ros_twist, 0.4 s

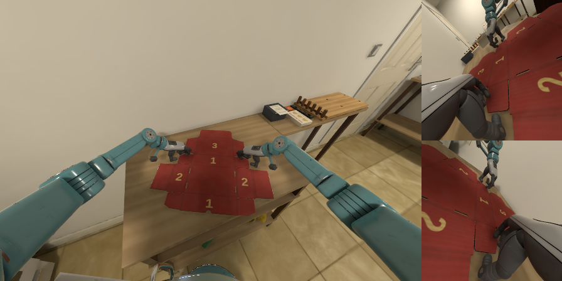R 589 -139 -2, 5 9 -99, 50 86 11, 26, tips 16 19 106, 16 75 107, 6 44 75. L 590 201 -2, 6 -9 -99, -50 86 -11, 26, tips 16 -18 106, 16 -75 108, 6 -44 74. Base. Camera 126 7 583, 72 6 -69, 8 -100 0

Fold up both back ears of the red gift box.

right_twist: {linear: {x: 0.001, y: 0.022, z: 0.027}, angular: {x: 0.00, y: 0.00, z: 0.00}}
right_gripper: {position: 0.026}
right_thumb: {thumb_x: 0.000, thumb_y: 0.000, thumb_z: 0.000}
right_index: {index_x: 0.000, index_y: 0.000, index_z: 0.000}
right_middle: {middle_x: 0.000, middle_y: 0.000, middle_z: 0.000}
left_twist: {linear: {x: 0.000, y: -0.024, z: 0.024}, angular: {x: 0.01, y: 0.00, z: 0.00}}
left_gripper: {position: 0.026}
left_thumb: {thumb_x: 0.000, thumb_y: 0.000, thumb_z: 0.000}
left_index: {index_x: 0.000, index_y: 0.000, index_z: 0.000}
left_middle: {middle_x: 0.000, middle_y: 0.000, middle_z: 0.000}
cmd_vel: {linear: {x: 0.000, y: 0.000}, angular: {z: 0.000}}
